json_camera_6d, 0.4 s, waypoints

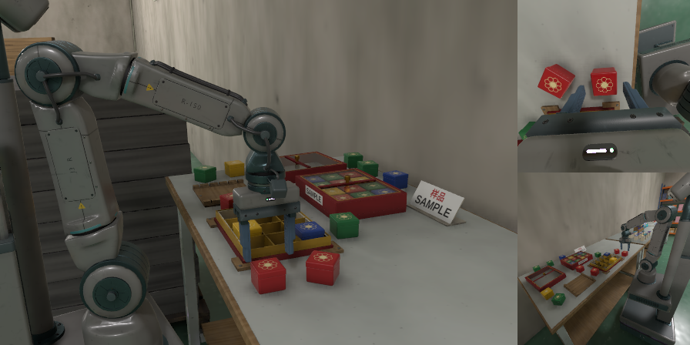R 17 142 887, 4 96 27, -95 12 -29, 70. Base. Camera 453, -3 -96 -27
{"arm": {"position": [0.017, 0.142, 0.887], "rotation": [0.315, 0.244, -0.917, -0.948, 0.123, -0.293], "gripper": 0.070}, "base": [0.000, 0.000, 0.000]}

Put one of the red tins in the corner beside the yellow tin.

{"arm": {"position": [0.016, 0.171, 0.898], "rotation": [0.303, 0.253, -0.919, -0.952, 0.116, -0.282], "gripper": 0.070}, "base": [0.000, 0.000, 0.000]}
